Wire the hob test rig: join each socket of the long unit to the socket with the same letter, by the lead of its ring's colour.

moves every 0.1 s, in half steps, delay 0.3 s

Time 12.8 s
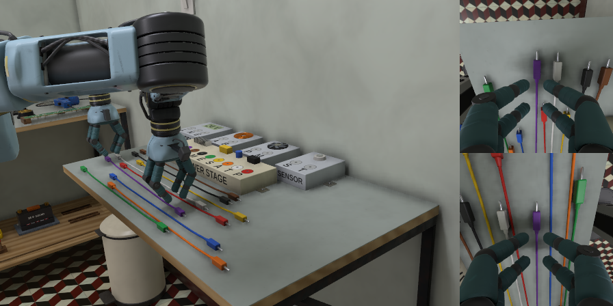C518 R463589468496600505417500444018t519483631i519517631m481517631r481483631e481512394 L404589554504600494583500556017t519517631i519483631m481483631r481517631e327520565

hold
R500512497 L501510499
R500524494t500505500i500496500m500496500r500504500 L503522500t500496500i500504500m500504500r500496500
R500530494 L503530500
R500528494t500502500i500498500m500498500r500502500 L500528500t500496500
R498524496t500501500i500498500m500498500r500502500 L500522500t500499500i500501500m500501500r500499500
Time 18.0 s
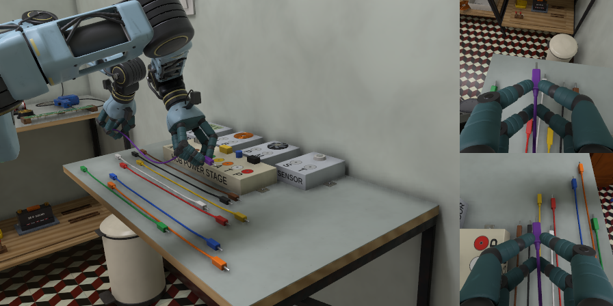C518 R480576483532584457421499439004t519491629i519512630m481505628r481495628e472502436 L410576554462584538570499571005t519509629i519489630m481495627r481505627e364503562

R516484559536506523500 L503486491476474467500
R511484565535508521500 L507486493480472465500
R507484569533510520500 L510486493485468467500
R501486572533512520500 L512486492486466468500
R498486572530514520500 L514486491488464469500
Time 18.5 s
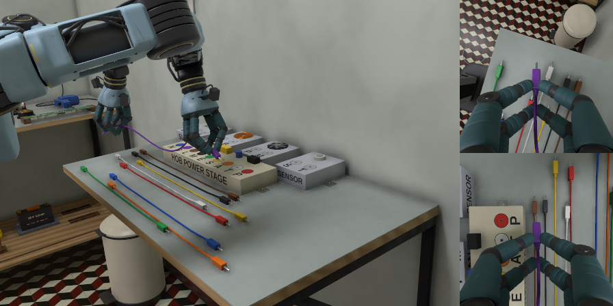C518 R483574494516596477419500441004t519491629i519512630m481505628r481495628e474503432 L410573553478596517557499582005t519509629i519489630m481495627r481505627e352504565

R497486574529514519500 L514486491489464471500
R496488572528516517500 L514486488489462471500
R496488572526516516500 L515486490491462472500
R494488571526518516500t500528482i500456462 L517486488492462471500
R496488572527518515500 L518488487492462471500
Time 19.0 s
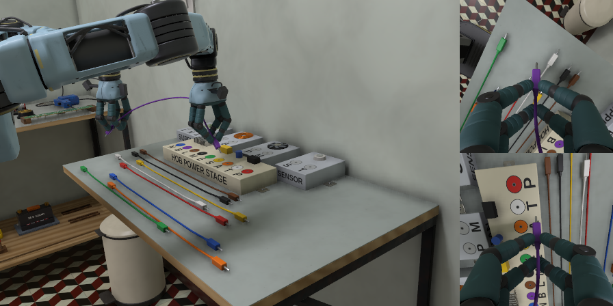C518 R483571510501600498414499449004t519491629i519512630m481505628r481495628e473507435 L413571551498600505534496594005t519509629i519489630m481495627r481505627e341506566

R496488572529520513500 L519488485493462469500t500472482i500543463
R498490572529522510500 L521490484493462469500
R501490569530526509500 L525490482496464469500
R505492565531530505500 L529492481499468466500
R510494556531534502500 L538494480500474467500
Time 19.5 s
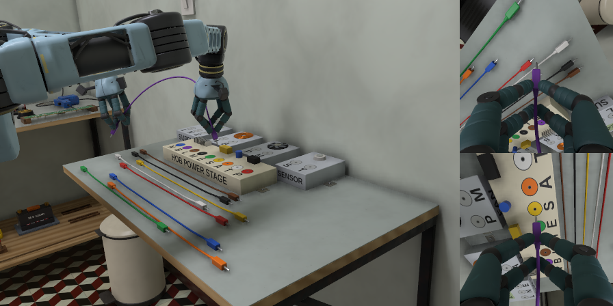C518 R482568528490598520408498462004t519491629i519512630m481505628r481495628e469511443 L418568548521598501503498600005t519510629i519489630m481495627r481505627e332509565

R513498545531538499500 L547496481503480470500
R514502532530540498500 L556500487503484473500
R514504524527542498500 L563502491505488474500
R513506521525542499500 L569506496505490477500
R513506518525542499500 L574506500505490477500
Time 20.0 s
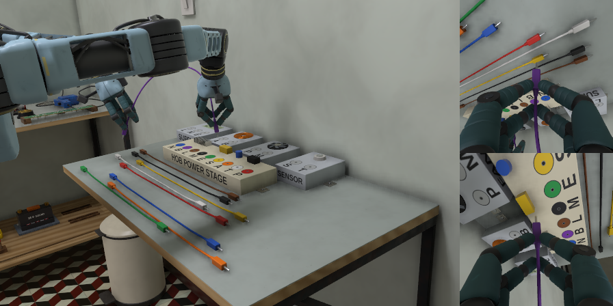C518 R485567541496591542401503486004t519491629i519512630m481505628r481495628e469513443 L427567545541591508484499599005t519510629i519489630m481495627r481505627e332510565

R513508521525542499500 L578508501505490477500e561504502
R515510522524542501500 L582510506505492477500e562506501
R518512528523540502500 L584512510506492479500e564508499
R520514535520536502500i500456461 L584514513505492477500e561510496
R524516544517530502500 L580516517503492479500e556516495
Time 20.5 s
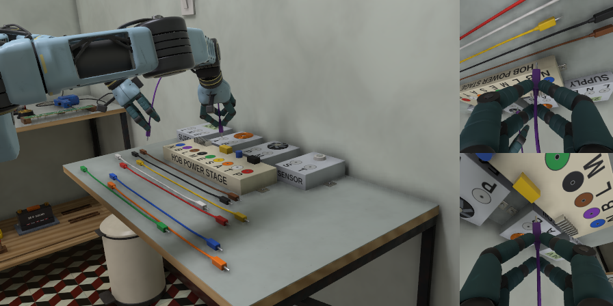C518 R488569546512582556402503517004t519491629i519512630m481505628r481495628e471512440 L443569546555583514476500597005t519510629i519489630m481495627r481505627e343511566

R525518553514522502500 L573518519501494479500
R523514552511516502500 L559516516501496482500
R518512542509510503500 L543514513499498486500
R511506524 L523508508
L510502501501500496500
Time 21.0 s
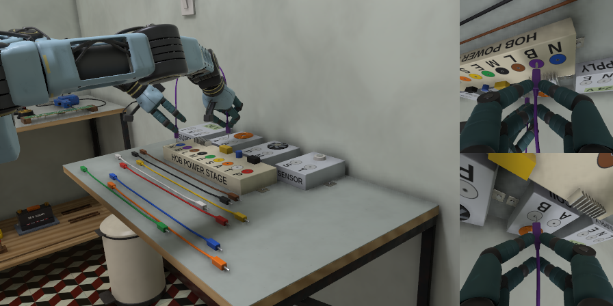C518 R494572556523575562407498537004t519491629i519511630m481505628r481495628e465517448 L460572550565574518472502596005t519510629i519489630m481495627r481505627e354514565

hold
hold
R498500496
hold
hold
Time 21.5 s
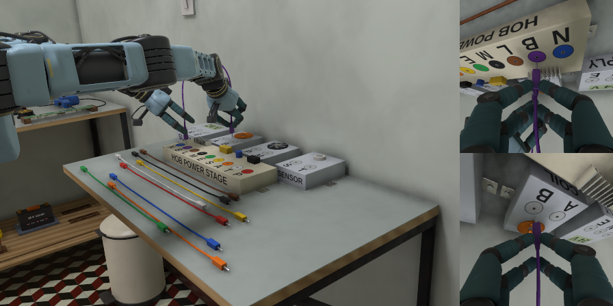C518 R496573560524574563408496539004t519491629i519511630m481505628r481495628e461520452 L463573551568571518471503596005t519510629i519489630m481495627r481505627e355516565

hold
hold
R498500490504502498500 L501500499500500503500
R498502487508502497500 L503502500499500504500i500543461
R498506485t500527483i499456460 L503506497500500506500
R497510486507500498500 L503510497
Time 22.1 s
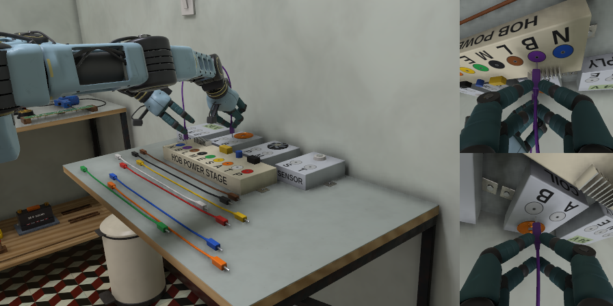C518 R495574560524574563408496539004t519491629i519512630m481505628r481495628e461520452 L463573551568571518471503596005t519510629i519489630m481495627r481505627e355516565

R497512492 L500512497
R497512494 L500512497
R498510496 L500512497
R498510496 L500512497
hold
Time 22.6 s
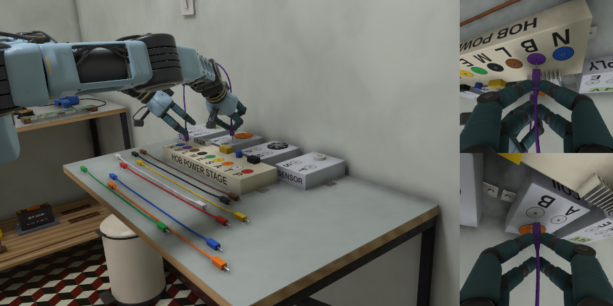C518 R495576558525571566408496540004t519491629i519511630m481505628r481495628e464520449 L464575551566573518471502596005t519510629i519489630m481495627r481505627e357516565

hold
hold
hold
hold
hold
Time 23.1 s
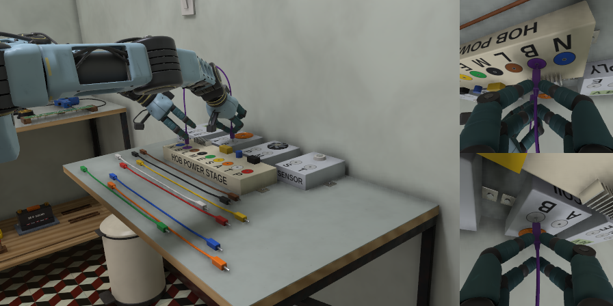C518 R495577558525571566408496540004t518491629i519511630m481505628r481495628e464521449 L464577551566573518471502596005t519510629i519489630m481495627r481505627e357517565

hold
R499500499497500500500 L499502499
R500502500494498500500
R500508500 L499508499
R501514501 L501512499
